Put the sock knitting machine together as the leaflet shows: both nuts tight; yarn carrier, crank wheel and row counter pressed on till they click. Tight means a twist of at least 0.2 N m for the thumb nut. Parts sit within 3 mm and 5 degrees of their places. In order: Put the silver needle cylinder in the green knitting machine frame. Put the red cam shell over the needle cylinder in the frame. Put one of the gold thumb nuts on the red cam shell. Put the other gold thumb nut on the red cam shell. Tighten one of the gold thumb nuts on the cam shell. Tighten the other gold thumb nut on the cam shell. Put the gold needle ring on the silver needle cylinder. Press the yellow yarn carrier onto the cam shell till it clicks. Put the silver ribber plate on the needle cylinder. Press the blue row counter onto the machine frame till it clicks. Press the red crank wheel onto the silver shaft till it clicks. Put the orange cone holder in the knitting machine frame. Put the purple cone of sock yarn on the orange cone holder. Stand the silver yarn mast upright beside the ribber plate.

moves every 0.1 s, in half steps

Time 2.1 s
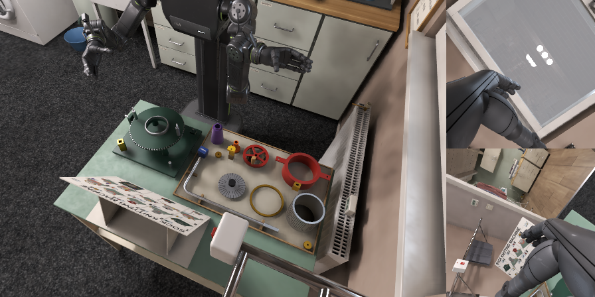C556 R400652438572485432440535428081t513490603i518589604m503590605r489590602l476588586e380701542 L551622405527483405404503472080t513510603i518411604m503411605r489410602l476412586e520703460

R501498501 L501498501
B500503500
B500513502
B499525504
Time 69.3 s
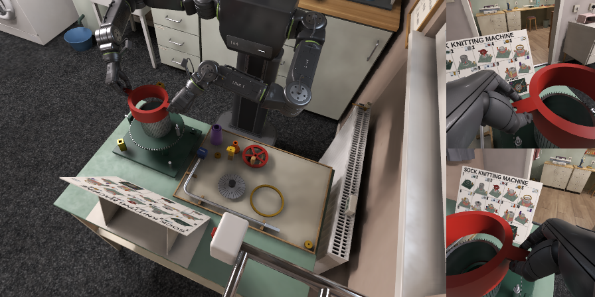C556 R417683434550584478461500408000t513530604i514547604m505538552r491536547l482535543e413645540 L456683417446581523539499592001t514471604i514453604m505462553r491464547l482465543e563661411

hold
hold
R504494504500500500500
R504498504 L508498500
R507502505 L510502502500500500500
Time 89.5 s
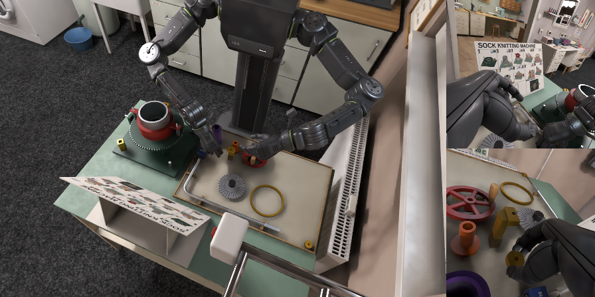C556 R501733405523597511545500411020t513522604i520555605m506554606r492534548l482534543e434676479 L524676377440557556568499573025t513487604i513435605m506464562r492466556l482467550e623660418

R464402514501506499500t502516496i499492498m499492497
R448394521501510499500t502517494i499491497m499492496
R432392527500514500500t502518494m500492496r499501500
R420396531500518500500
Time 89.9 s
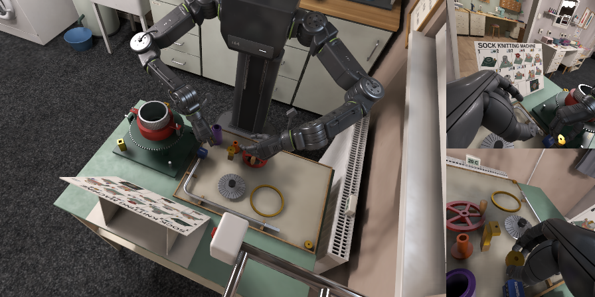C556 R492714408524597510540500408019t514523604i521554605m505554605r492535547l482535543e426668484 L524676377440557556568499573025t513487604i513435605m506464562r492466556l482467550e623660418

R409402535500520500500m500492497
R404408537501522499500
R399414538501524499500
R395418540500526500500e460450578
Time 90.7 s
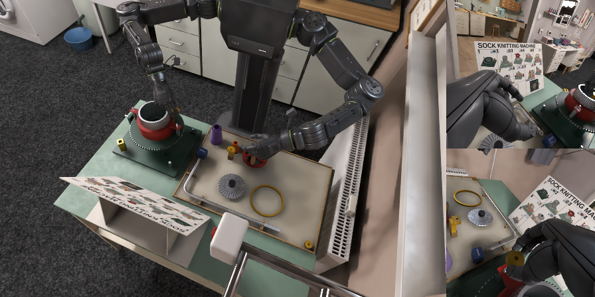C556 R458686420526597502512499401019t514523604i521555605m505554605r491536547l482535543e412652510 L524676377440557556568499573025t513487604i513435605m506464562r492466556l482467550e623660418

R381448545503530500500
R379456546501530501500
R376470546500530500500
R375486547500530500500
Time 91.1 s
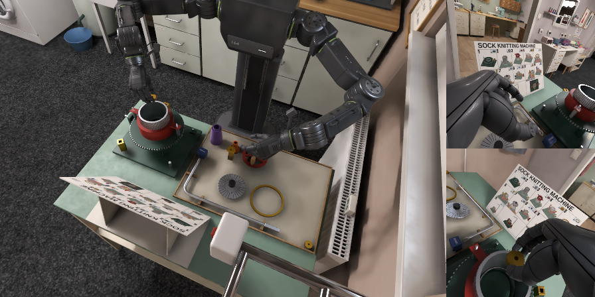C556 R437678427526596498494500400019t514523604i521555605m505554605r491536547l482535543e411647524 L524676377440557556568499573025t513487604i513435605m506464562r492466556l482467550e623660418

R381512545500530500500
R394542541501526501500t500516495m500493497
R418564532501518501500t501518495i498490497m500492497
R444578522
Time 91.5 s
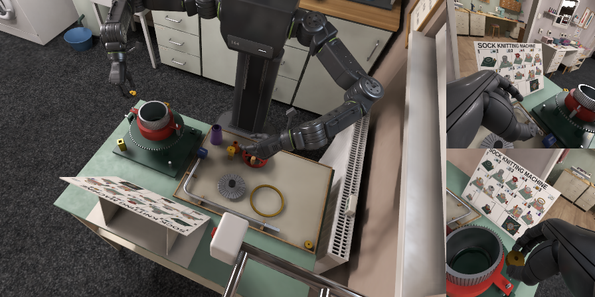C556 R418683434526596495479500402019t513523604i521555605m505554605r491536547l482535543e412646534 L524676377440557556568499573025t513487604i513435605m506464562r492466556l482467550e623660418

R467578514
R486570508499502501500
R494552505
R500528503t501515496i498492498m499493498
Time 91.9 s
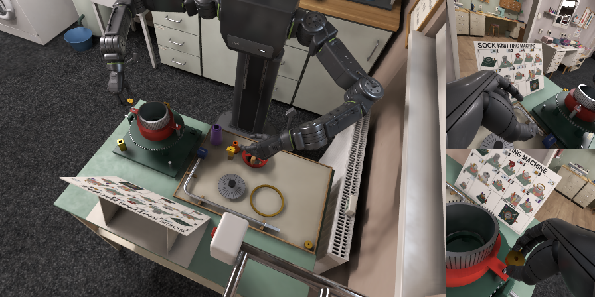C556 R414695435526596494477500403019t513523605i520555605m506554605r491536547l482535543e412648536 L524676377440557556568499573025t513487604i513435605m506464562r492466556l482467550e623660418

Rt500512496i499493498m499494498
Ri499493498
hold
Rt501513497
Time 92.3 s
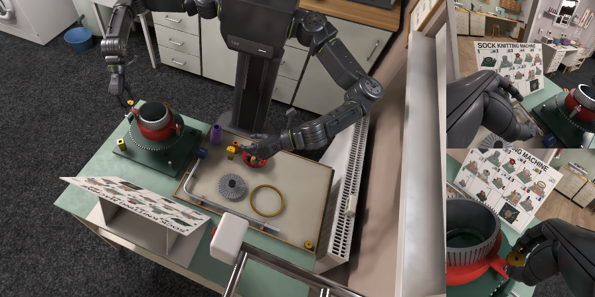C556 R414697436526596494477500403019t513522604i520555605m505554605r491536547l482535543e412648536 L524676377440557556568499573025t513487604i513435605m506464562r492466556l482467550e623660418

hold
hold
R504498502
hold
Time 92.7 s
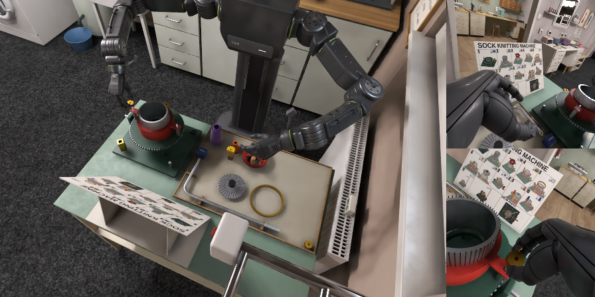C556 R414697436526596494477500403019t513522604i520555605m505554605r491536547l482535543e412648536 L524676377440557556568499573025t513487604i513435605m506464562r492466556l482467550e623660418

hold
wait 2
R501502501501500501500
R503506503503500506500
R503510503504500507500
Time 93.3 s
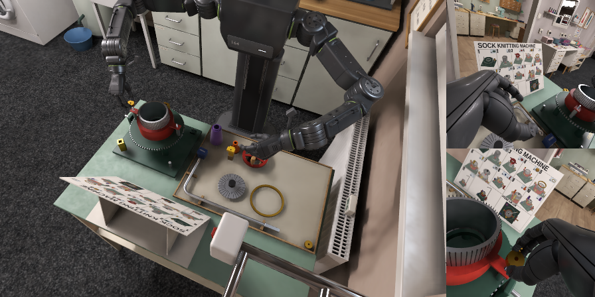C556 R414698436525597494477500403019t513522604i520555605m505554605r491536547l482535543e412649536 L524676377440557556568499573025t513487604i513435605m506464562r492466556l482467550e623660418

R503510503
R503510503503500503500
R503508503501500501500
R501508501
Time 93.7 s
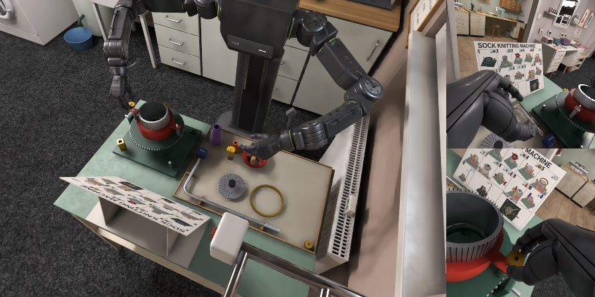C556 R414699436522597496477501403019t513522604i520555605m505554605r491536547l482535543e412649535 L524676377440557556568499573025t513487604i513435605m506464562r492466556l482467550e623660418

R501508501
R501510501
R501510501
R501510501
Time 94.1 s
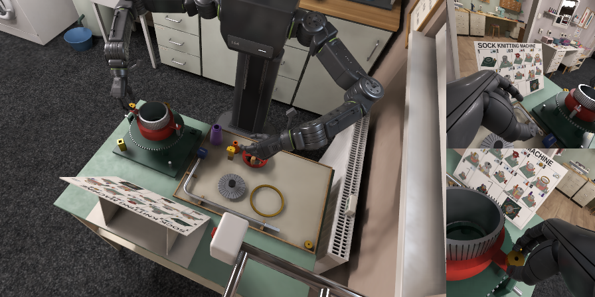C556 R414702436522597496477501403019t513522604i520555605m505554605r491536547l482535543e412649535 L524676377440557556568499573025t513487604i513435605m506464562r492466556l482467550e623660418

R501508501
R501506501
R501506501
hold
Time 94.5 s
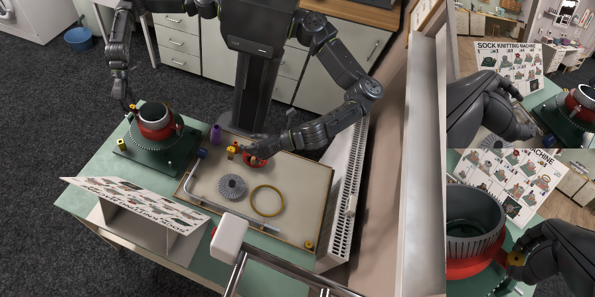C556 R414703436522597496477501403019t513522605i520555605m505554605r491536547l482535543e412650535 L524676377440557556568499573025t513487604i513435605m506464562r492466556l482467550e623660418

hold
Rt500513496m501495498
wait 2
Rt500507499i499496499m500497499
Rt500500501i499500500m499500500
Rt500499500i500501500m499501500
Rt500499500i500502500m500501500
Rt500498500i500502500m500502500
Rt500497500i500503500m500503500
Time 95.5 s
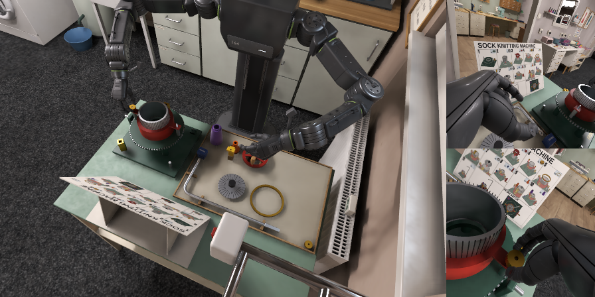C556 R414703436522597496477501403024t513520605i520557605m505556605r491536547l482535543e412650535 L524676377440557556568499573025t513487604i513435605m506464562r492466556l482467550e623660418

Rt500494500i500506500m500508500r500500502l500499503
Rr500499503
Rm500504500r500499506l501499505
Rt500499500
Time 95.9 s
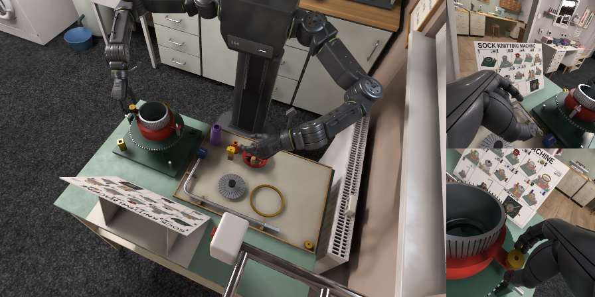C556 R414703436522597496477501403036t513515605i520563605m505564606r491535551l482534546e412650535 L524676377440557556568499573025t513487604i513435605m506464562r492466556l482467550e623660418

Rl500500502
Rr500500502l500500501
Rl500500501
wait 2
Rr500499501l500500501
R501486501
R500466503
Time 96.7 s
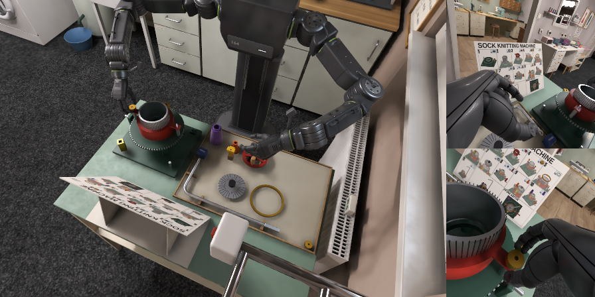C556 R414703436522597496477501403036t513515605i520563605m505564606r491534555l482534549e412650535 L524676377440557556568499573025t513487604i513435605m506464562r492466556l482467550e623660418

R500444503l501499500
R497432503
R497440503
hold
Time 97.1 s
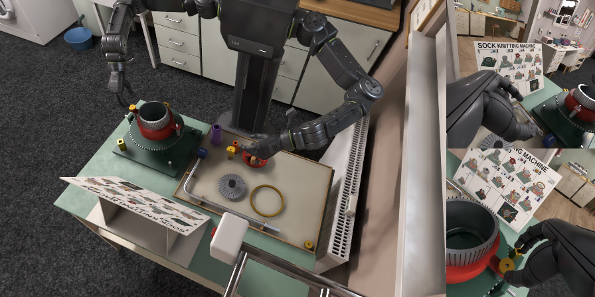C556 R413693436522597496477501403036t513515605i520563605m505564606r491534555l482533550e412648536 L524676377440557556568499573025t513487604i513435605m506464562r492466556l482467550e623660418

R501484501
R501496501
hold
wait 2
R501474501
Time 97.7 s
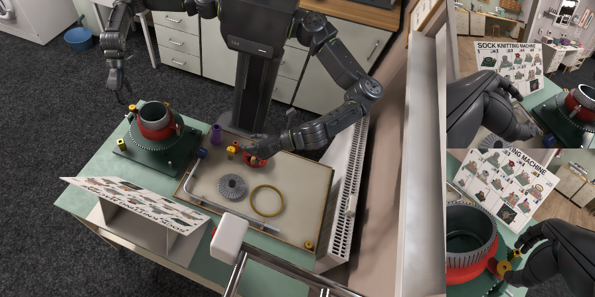C556 R413691436522597496477501403036t513515605i520563605m505564606r491533555l482533550e412648536 L524676377440557556568499573025t513487604i513435605m506464562r492466556l482467550e623660418

R501448501
R501422501e496482493
R501412501
R501412501
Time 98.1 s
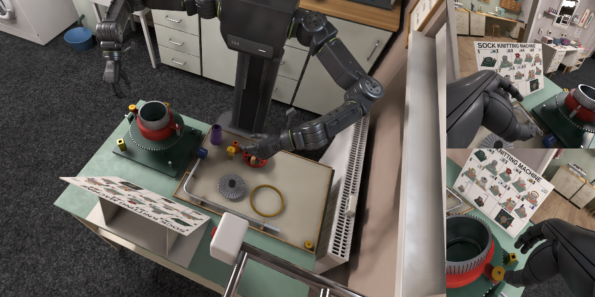C556 R413681436522598496477501403036t513515605i520563605m505564606r491533555l482533550e412645535 L524676377440557556568499573025t513487604i513435605m506464562r492466556l482467550e623660418

R501420501
R501432501
R501444501
R501464501
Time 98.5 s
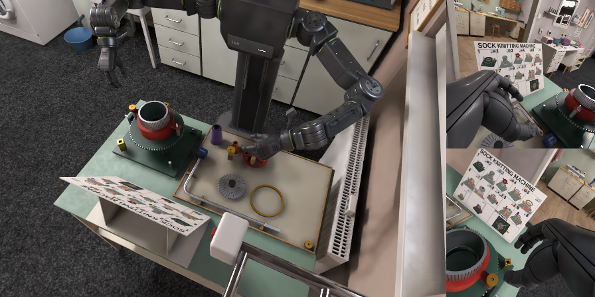C556 R413669436522597496477501403036t513515605i520563605m505564606r491533555l482533550e411643534 L524676377440557556568499573025t513487604i513435605m506464562r492466556l482467550e623660418

hold
hold
hold
hold
R503502503 L501504501
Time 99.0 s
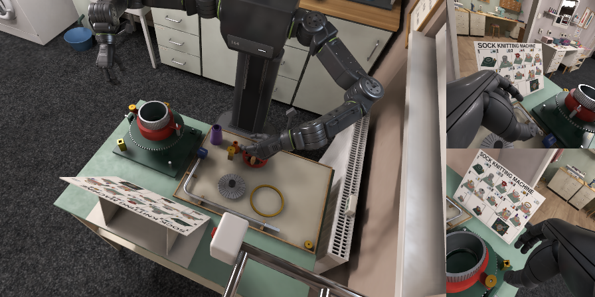C556 R413666436522597496477501403036t513515605i520563605m505564606r491533555l482533550e411643533 L524676377440557556568499573025t513487604i513435605m506464562r492466556l482467550e623660418

R503516503e500516497 L501516501e499514499
R503534503e500534497 L501534501e499532499
R501552501e500550497 L501550501e499550499
R500562500e500556497 L501560501e497560500
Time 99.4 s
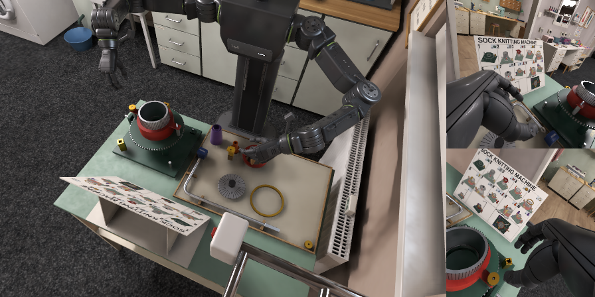C556 R413673436522597496477501403036t513515605i520563605m505564606r491533555l482533550e411648533 L524682377441557556568499573025t513487604i513435605m506464562r492466556l482467550e623664418

R501562501e499556499 L501562501e497558500
R501556501e500554497 L501556501e497554500
R503546503e500550497 L501548501e499550499
R501540501e499550496 L501540501e499548499
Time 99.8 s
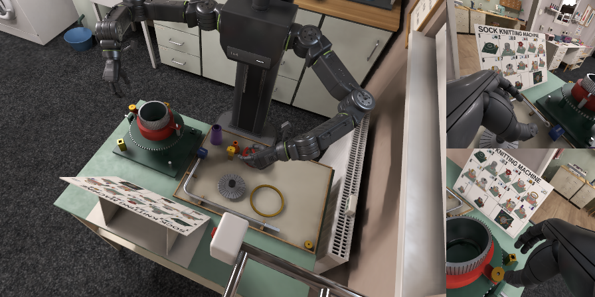C556 R413683436522597496477501403036t513515605i520563605m505564606r491533555l482533550e411657533 L524692377440557556568499573025t513487604i513435605m506464562r492466556l482467550e623674418

R501530501e500542494 L501530501e499540499
R501514501
hold
hold
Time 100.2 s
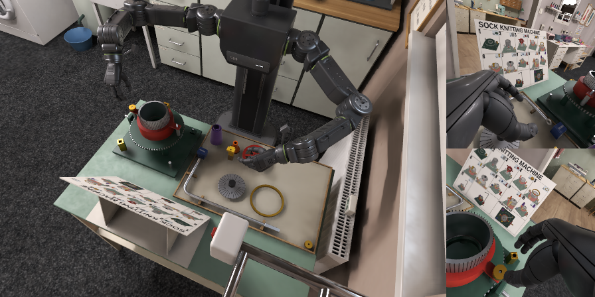C556 R413685436522597496477501403036t513515605i520563605m505564606r491533555l482533550e411662533 L524695377440557556568499573025t513487604i513435605m506464562r492466556l482467550e623678418

hold
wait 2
Lt499502501i500497501m499500503
Lt499509501i502489501m499497517
Lt500517500i504482500m498481534
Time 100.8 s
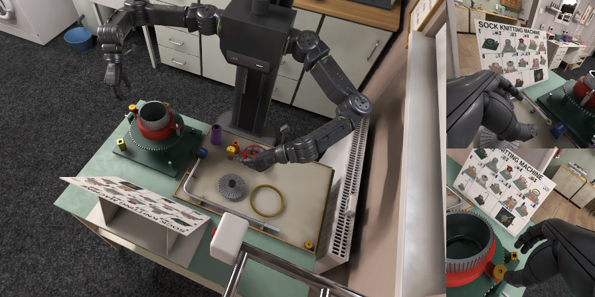C556 R413686436522597496477501403036t513515605i520563605m505564606r491533555l482533550e411662533 L524695377440557556568499573030t512490605i513430606m505464568r492466556l482467550e623678418

Lt500520499i505482499m500460538
Lt500515498i505487498m500457524
Lm502467507
Lm501481500
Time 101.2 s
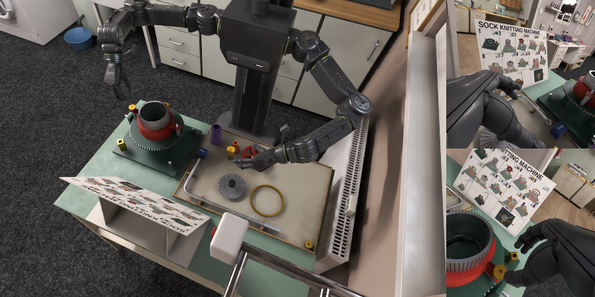C556 R413686436522597496477501403036t513515605i520563605m505564606r491533555l482533550e411662533 L524695377440557556568499573080t512509603i519411604m505420605r492466556l482467550e623678418

hold
hold
hold
L522504482499492499500t500493501i500502500m500503500
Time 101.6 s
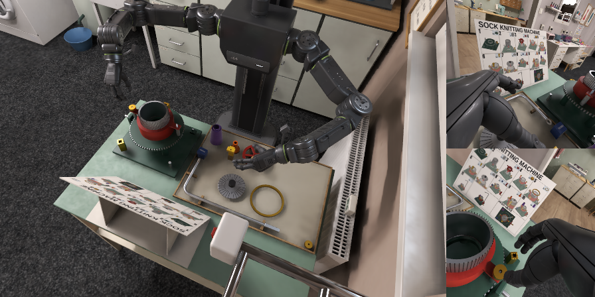C556 R413686436522597496477501403036t513515605i520563605m505564606r491533555l482533550e411662533 L524695377440557556568499573080t512510603i520411604m505410605r492466556l482467550e623678418

L543510461496482496500t500488501i500507501m500509500
L560516444493470493500t500485501i500512501m500513500
L566520439491462490500t500487500i500514500m500513500
L566524439489456488500t500487500i500512500m500512500
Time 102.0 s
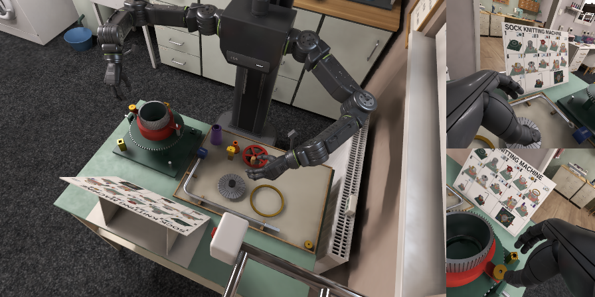C556 R413686436522597496477501403036t513515605i520563605m505564606r491533555l482533550e411662533 L533698367434562543555500584055t512493604i520426605m505425605r492466556l482467550e627677421

L566526439491454487500t500493500i500511500m500512500
L565526440491454487500t500493500i500502500m500501500
L562528440492454486500t501487499i500504500m500503500r500500498l500500499
L562528440492454486500t500499500i500503500m500503500r500501500l501500500
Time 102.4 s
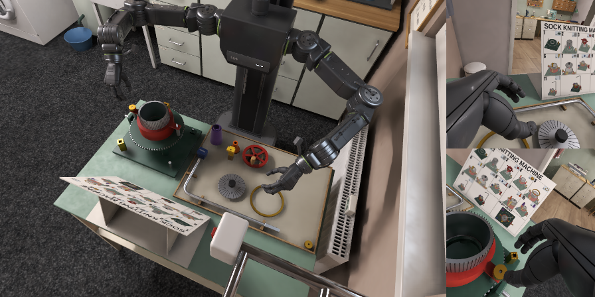C556 R413686436522597496477501403036t513515605i520563605m505564606r491533555l482533550e411662533 L544703356431569521530501595037t513481604i520432605m505432605r492466555l482467550e632675424

L562528440495452486500t501495499i500506499m500506499r500500499l500500499
L562530440496452484500t500505500i500502500m500503500r500500501l500500501e506484500
L561532439498452483500
L559532440498454483500
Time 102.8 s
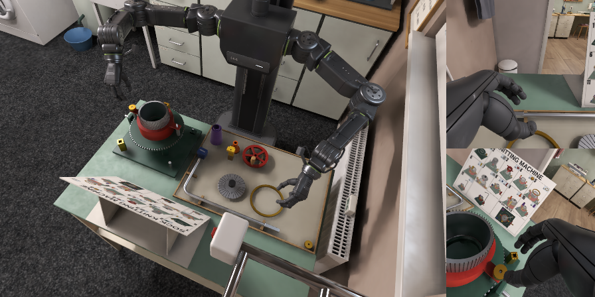C556 R413686436522597496477501403036t513515605i520563605m505564606r491533555l482533550e411663533 L555709345434575501503501600036t513485604i520435605m505436605r492466555l482467550e634672425

L558532439499454484500
L559534440501452483500
L559536437502452485500
L559538437504452483500
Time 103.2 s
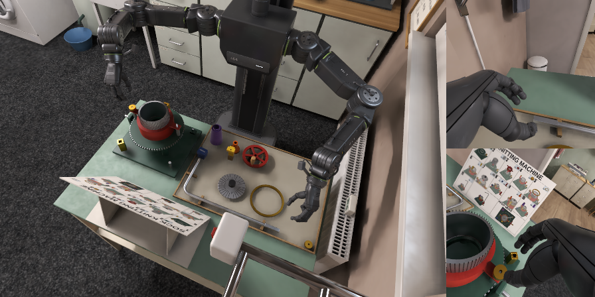C556 R413685436522597496477501403036t513515605i520563605m505564606r491533555l482533550e411663533 L565715333443581485476501597037t513485604i520435605m505436605r492466556l482467551e631673423

L559540437505452485500
L559542437508452485500
L559546437506454486500
L556550440508460488500
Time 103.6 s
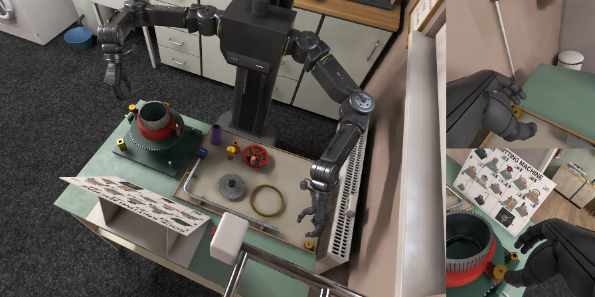C556 R413686436522598496477501403036t513515605i520563605m505564606r491533555l482533550e411663533 L576723322455586475451500587037t513486604i520435605m505436605r492466556l482467551e624676419

L550556445506466489500
L538558459505476493500
L527556473
L515538486
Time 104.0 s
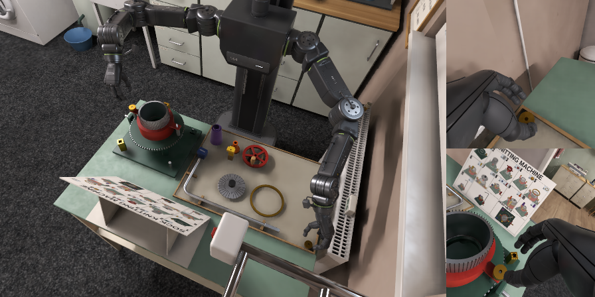C556 R413686436522597496477501403036t513515605i520563605m505564606r491533555l482533550e411663533 L582733314462588472440499580037t513486604i520435605m505436605r492466556l482467551e615680415

hold
hold
L500500503
hold
L500502503
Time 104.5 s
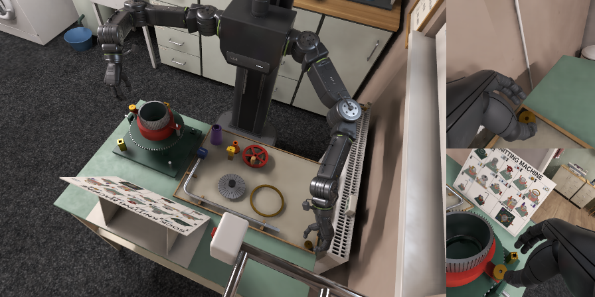C556 R413686436522597496477501403036t513515605i520563605m505564606r491533555l482533550e411663533 L583734314462588472440500580037t513486604i520435605m505436605r492466556l482467551e614681414

L501514501
L501528501499500499500e483506494
L501536501
L503532503
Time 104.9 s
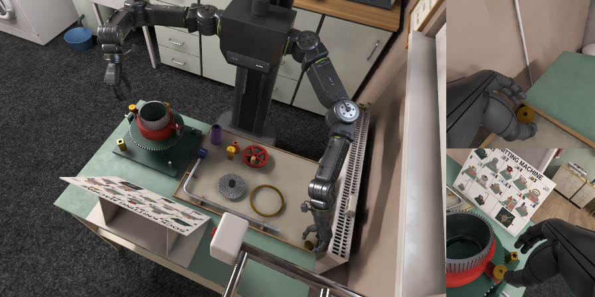C556 R413686436522597496477501403036t513515605i520563605m505564606r491533555l482533550e411662533 L583739314463588471440500580037t513486604i520435605m505436605r492466556l482467551e612682414

L501522504
hold
hold
Lm499498501
hold
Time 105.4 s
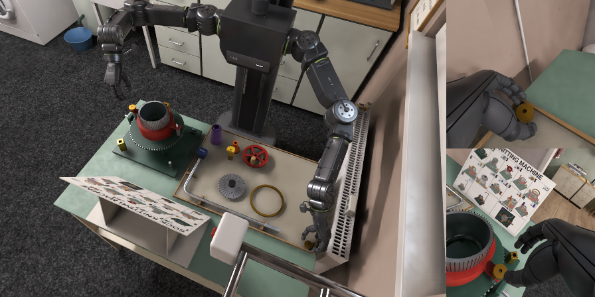C556 R413686436522597496477501403036t513515605i520563605m505564606r491533555l482533550e411662533 L583740314463588471440501580037t513486604i520435605m506437604r492466556l482467551e612683414

Lt500498500i500503500m499501501
Lt500496500i500505500m499503501
Lt500496500i500505500
Lt500496500i500505500m499503501
Lt500497500i500505500m499503501
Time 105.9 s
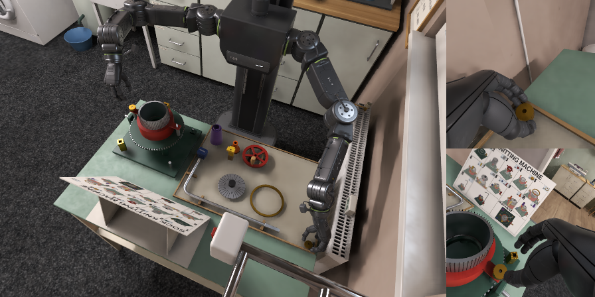C556 R413686436522597496477501403036t513515605i520563605m505564606r491533555l482533550e411662533 L583740314463588471440501580028t513482604i520441605m506440604r492466556l482467551e612683414

Lt500497500i500505500m499503501
Lt500497500i500505500m500504501
L501502501t500496500i500505500m500504501
Lt500497500i500502500m500501500l501500499
